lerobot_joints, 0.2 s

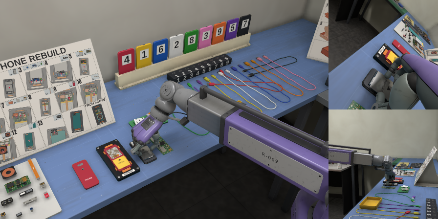R joints 32 83 111 38 -81 -89, 608 -210 5, 1 1 -100, 61 79 2, 14, tips 17 24 105, 17 72 105, 7 34 77, -8 30 70, -17 31 62. Torso joints 592. Base. Camera 363 553 851, 18 -75 -63, -96 -26 3
{"j1.pos": 31.9, "j2.pos": 83.4, "j3.pos": 111.2, "j4.pos": 38.4, "j5.pos": -81.1, "j6.pos": -89.4, "grip.pos": 15, "thumb_x.pos": 16.6, "thumb_y.pos": 23.6, "thumb_z.pos": 104.9, "index_x.pos": 17.1, "index_y.pos": 72.0, "index_z.pos": 104.9, "middle_x.pos": 6.8, "middle_y.pos": 33.7, "middle_z.pos": 77.0, "ring_x.pos": -7.6, "ring_y.pos": 29.8, "ring_z.pos": 69.9, "little_x.pos": -17.1, "little_y.pos": 31.0, "little_z.pos": 62.1, "t1.pos": 591.8, "forward.pos": 0.0, "left.pos": 0.0, "turn_left.pos": 0.0}

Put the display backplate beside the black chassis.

{"j1.pos": 31.9, "j2.pos": 83.5, "j3.pos": 110.0, "j4.pos": 38.3, "j5.pos": -81.1, "j6.pos": -89.4, "grip.pos": 17, "thumb_x.pos": 16.5, "thumb_y.pos": 22.8, "thumb_z.pos": 104.9, "index_x.pos": 17.1, "index_y.pos": 74.0, "index_z.pos": 104.9, "middle_x.pos": 6.8, "middle_y.pos": 33.7, "middle_z.pos": 76.8, "ring_x.pos": -7.7, "ring_y.pos": 29.8, "ring_z.pos": 68.9, "little_x.pos": -16.1, "little_y.pos": 31.0, "little_z.pos": 62.1, "t1.pos": 591.7, "forward.pos": 0.0, "left.pos": 0.0, "turn_left.pos": 0.0}
